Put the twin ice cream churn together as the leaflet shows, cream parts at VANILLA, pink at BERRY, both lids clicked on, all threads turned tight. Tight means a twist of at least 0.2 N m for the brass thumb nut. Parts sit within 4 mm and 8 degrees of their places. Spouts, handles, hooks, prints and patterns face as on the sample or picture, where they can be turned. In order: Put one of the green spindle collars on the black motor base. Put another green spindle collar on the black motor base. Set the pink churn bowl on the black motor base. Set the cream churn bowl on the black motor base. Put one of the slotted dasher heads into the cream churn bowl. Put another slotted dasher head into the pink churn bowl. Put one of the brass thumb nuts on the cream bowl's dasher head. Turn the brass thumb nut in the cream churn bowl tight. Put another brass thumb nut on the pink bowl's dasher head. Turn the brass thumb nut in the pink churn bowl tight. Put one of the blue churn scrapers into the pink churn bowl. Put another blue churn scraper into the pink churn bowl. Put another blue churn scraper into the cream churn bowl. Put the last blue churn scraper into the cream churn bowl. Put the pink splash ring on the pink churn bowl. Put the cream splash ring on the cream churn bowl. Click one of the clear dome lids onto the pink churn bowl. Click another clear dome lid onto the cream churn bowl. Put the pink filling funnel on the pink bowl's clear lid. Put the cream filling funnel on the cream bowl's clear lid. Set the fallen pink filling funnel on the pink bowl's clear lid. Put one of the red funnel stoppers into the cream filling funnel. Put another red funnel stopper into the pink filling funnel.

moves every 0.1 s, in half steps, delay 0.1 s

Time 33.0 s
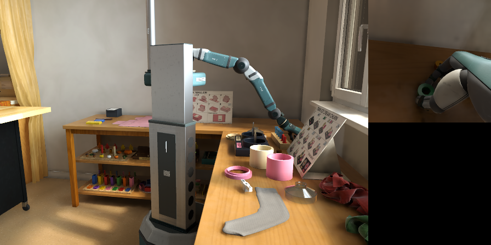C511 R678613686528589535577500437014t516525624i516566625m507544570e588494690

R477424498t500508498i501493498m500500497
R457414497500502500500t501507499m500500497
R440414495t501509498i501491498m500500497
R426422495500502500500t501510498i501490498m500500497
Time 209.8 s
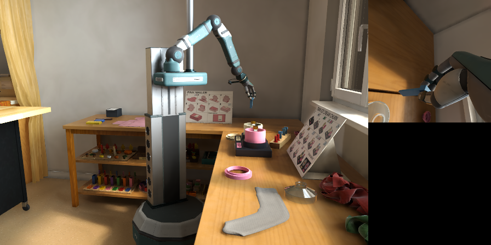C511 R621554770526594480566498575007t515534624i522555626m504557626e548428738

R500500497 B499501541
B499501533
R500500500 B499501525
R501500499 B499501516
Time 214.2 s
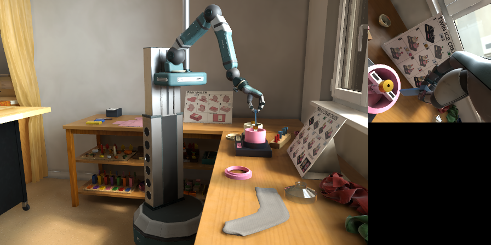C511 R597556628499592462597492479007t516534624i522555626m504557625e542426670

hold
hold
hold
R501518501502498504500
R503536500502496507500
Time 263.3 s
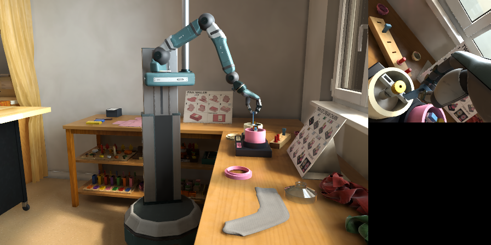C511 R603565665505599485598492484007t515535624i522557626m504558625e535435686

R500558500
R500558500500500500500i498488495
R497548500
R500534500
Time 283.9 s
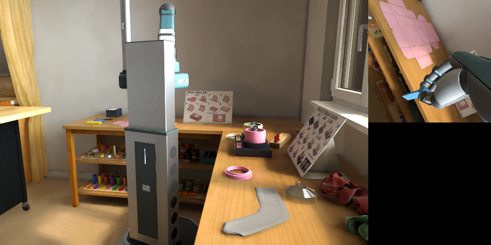C511 R476554764515599503477500597007t515533625i523554625m504557625e480416718

B566503530
B562502528
B558502525
B554502524
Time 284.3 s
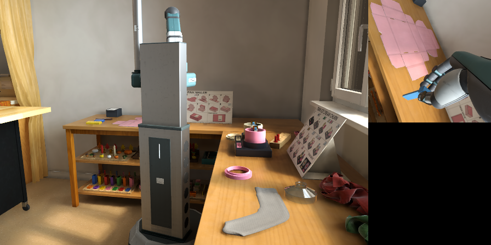C511 R477554789515599505468500595007t515533625i523554625m504557625e485416743

B549502523
B544502520
Rt504516495 B538501516
R501498499 B533501513
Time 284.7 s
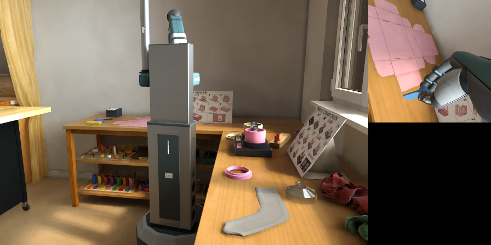C511 R476554808514599506462500592007t515533625i523554625m504557625e487416761

B527501511
R501500499 B521501508
B514501505
B508501503
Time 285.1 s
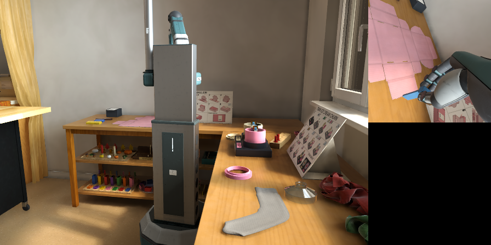C511 R476554817514599506459500591007t515533625i523554625m504557625e488416770

hold
hold
hold
hold
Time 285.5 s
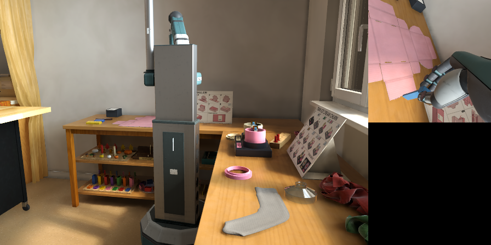C511 R476554818514599506459500591007t515533625i523554625m504557625e488416770

hold
hold
hold
hold
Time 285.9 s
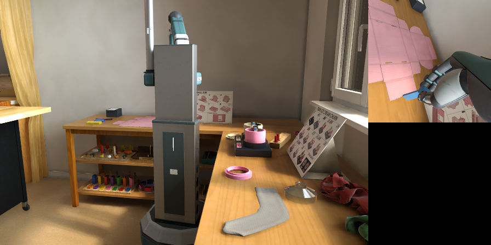C511 R476554818514599506459500591007t515533625i523554625m504557625e488416770

R526500507500508500500 B500500500
R554500511500516500500
R581500514500522500500
R598500513500526500500
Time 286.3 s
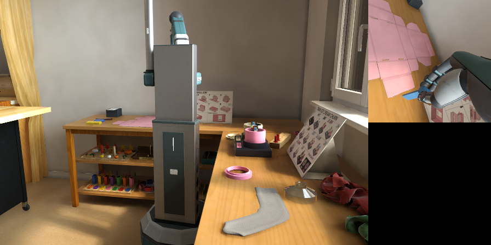C511 R483554820514599505466500594007t515533625i523554625m504557625e493416771

R608500511500530500500t505516495
R612500507501530501500
R613502500503530500500
R614502493501530499500
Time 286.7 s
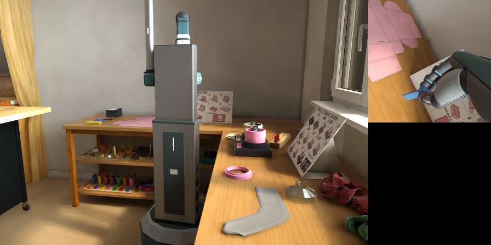C511 R505554822514599503487499599007t516533625i523554625m504557625e505416772

R615500486500530500500
R612500480500530500500
R612502474500530500500
R610502467500530500500
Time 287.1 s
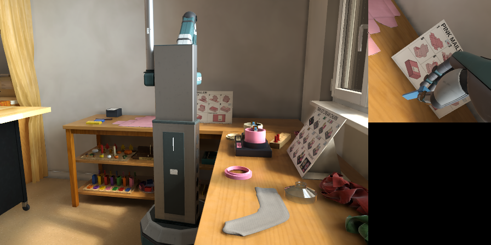C511 R527554819514599500509499600007t516533625i523554625m504557625e517417770

R608500460500530500500
R607500456501530499500
R605502449501530499500
R602502444500530500500
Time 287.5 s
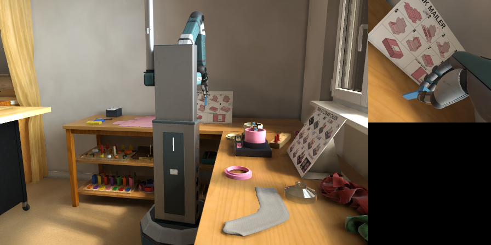C511 R549555812514599498531498595007t516533625i523554625m504557625e529417765

R597500440500530500500
R594500434500530500500
R591502429500530500500
R588502426500530500500
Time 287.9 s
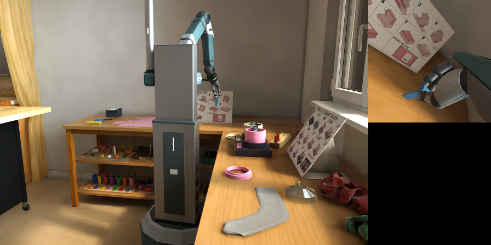C511 R569555799512599495551498586007t516533625i523554625m504557625e539417758

R584500422500528497500
R579500415500528497500
R572500411500530500500
R569500409500530500500
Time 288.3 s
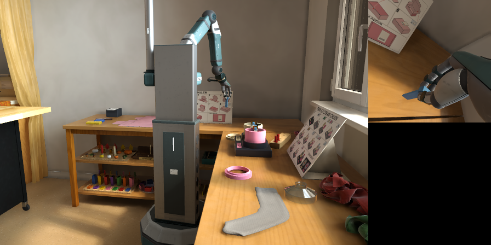C511 R586555783511599493568498573007t516533625i523554625m504557625e547417750

R564500405500530500500
R560500401499530499500
R554500398500528497500
R547502397500528497500
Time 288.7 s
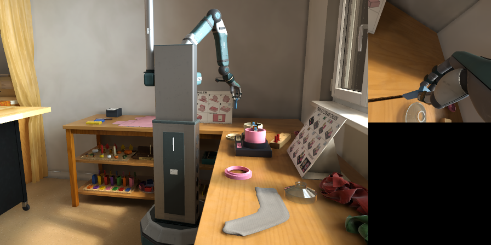C511 R599555764509599491583497556007t516533625i523554625m504557625e553418739

R541502395500530500500
R538500392500530500500
R531500391500530500500
R525500388500528500500
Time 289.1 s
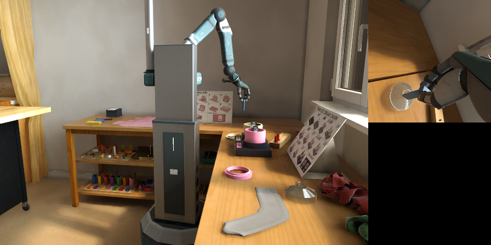C511 R607555743508599490593497537007t516533625i523554625m504557625e557418728

R518500387499528499500
R514502386499528499500
R507502385500530500500
R501500385500530500500
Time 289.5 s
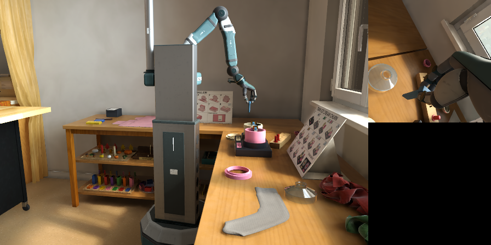C511 R611555720506599489599496517007t516533625i523554625m504557625e559418715

R496500386499528499500
R490500386499528499500t503516495m501497499
R484500389500528500500
R481500396500526500500
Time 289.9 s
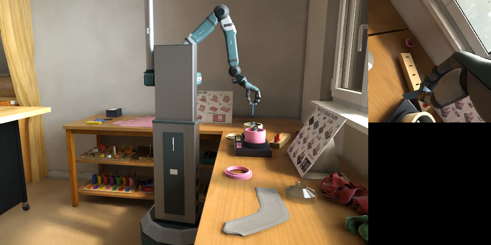C511 R610556697504599488600496495007t516533625i523554625m504557625e558419703

R481500413499522499500
R483500436499516499500
R490500464
R495500485
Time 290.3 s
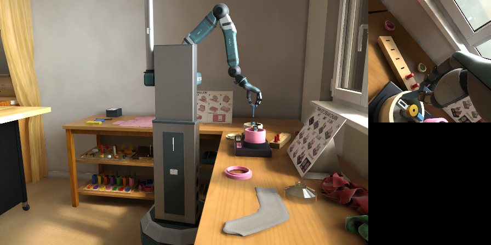C511 R607556681502599488598495481007t515533625i523554625m505557625e556419696

R498500496500502500500
hold
hold
hold
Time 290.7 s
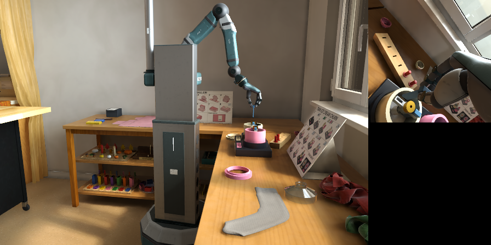C511 R607556680502599488598495480007t515533625i523554625m505557625e556419696

R500500500
hold
R499500499
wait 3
B504500499
B517500497
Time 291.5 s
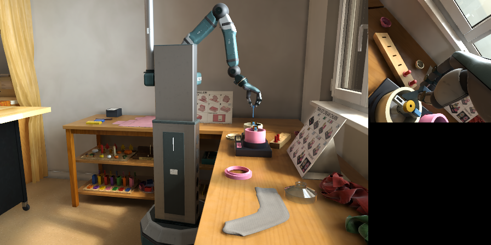C511 R607556680502599488598495480007t515533625i523554625m505557625e556419696

B531500494
B539500492
B535500492
B521500494
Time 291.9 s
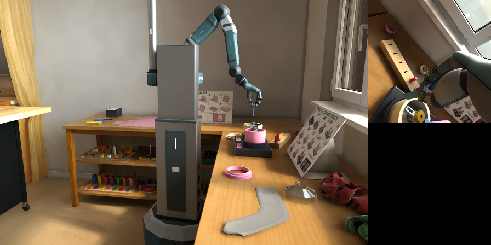C511 R611556694502599487598495479007t515533625i523554625m505557625e560419709

hold
hold
hold
hold
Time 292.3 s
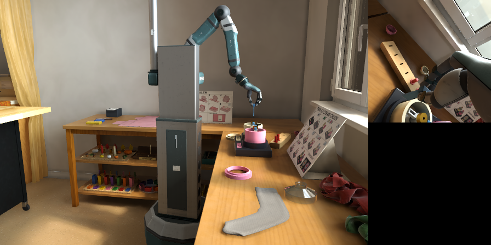C511 R610556693502599488597495478007t515533625i523554625m505557625e560419710

hold
hold
hold
hold
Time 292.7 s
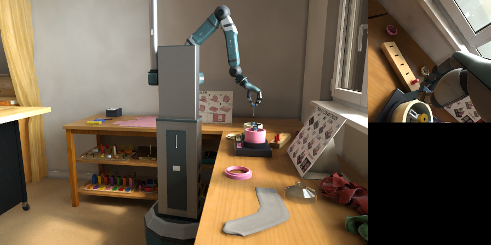C511 R611556693502599488597495478007t515533625i523554625m505557625e560419710

R499500499
R496500486499502501500
R493500469496504502500
R491500454494504503500
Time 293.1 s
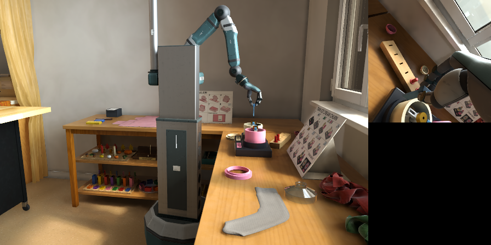C511 R610556690501599487597496477007t515533625i523554625m505557625e560419709

R487500445494506503500
R489500452494506503500
R491500465
R495500479
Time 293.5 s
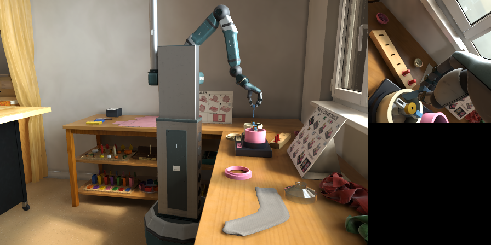C511 R608556681499599483596497474007t515533625i523554625m505557625e558419704

hold
hold
R500500500500500500500
R500502500
R499518499
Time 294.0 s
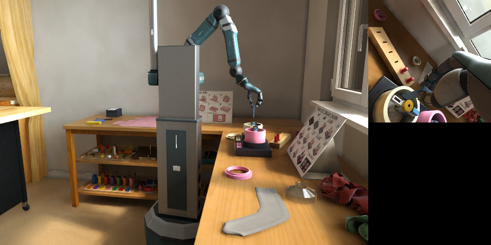C511 R608556680499599483596497474007t515533625i523554625m505557625e558420704

R499534499499500499500
R499540499
R500536500
R500538500
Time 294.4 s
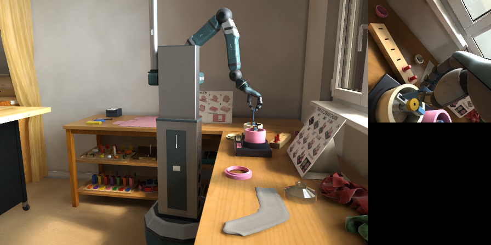C511 R608564680499598482596496474007t515533625i523554625m505557625e563426701

R500544500
R500554500
R500556500
R499548501
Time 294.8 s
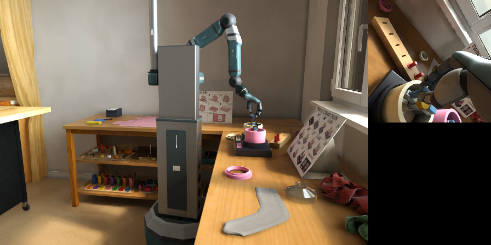C511 R608574679499598482596496474007t515533625i523554625m505557625e569436698

R499534501
R499518501
R500506500t505516495
hold
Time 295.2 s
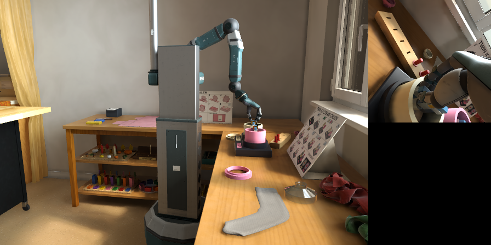C511 R607579680499598482596496474007t516533625i523554625m505557625e572440697

hold
Rt502508498i498493497m500498499
Rt499500500i500499500m500501500
Rt500498500i500502500m500502500
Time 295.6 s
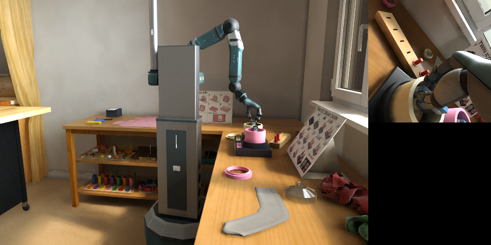C511 R607579680499598482596496474009t516532625i522555626m505557625e572440697

Rt500496500i501504500m500505500
Rt500491499i500513499m500509500
Ri499513499
Rt500497500i499509500
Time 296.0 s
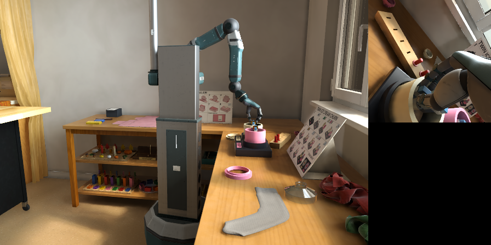C511 R607579680499598482596496474025t515525624i523565625m505565625e572440697

Rt500501500i499503500
R500490500
R500472500i499499500
R499458501
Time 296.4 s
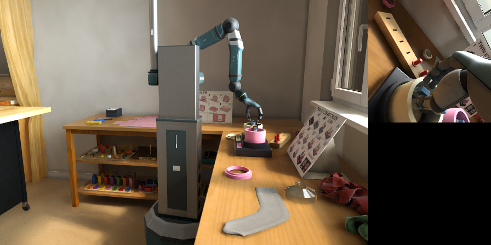C511 R607577680499598482596496474027t515526624i522568625m505567625e571438697

R500454503501502501500
R500464503503502500500
R499482504504504498500
R499494504504504498500
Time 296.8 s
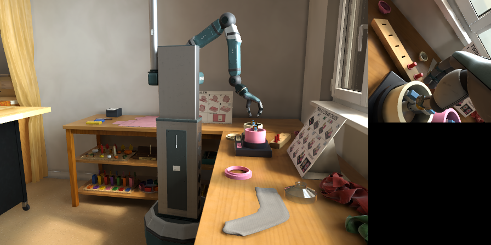C511 R607569680499599484596496472026t515526624i521567625m505567625e567431700

hold
hold
hold
B498500500
B493500499
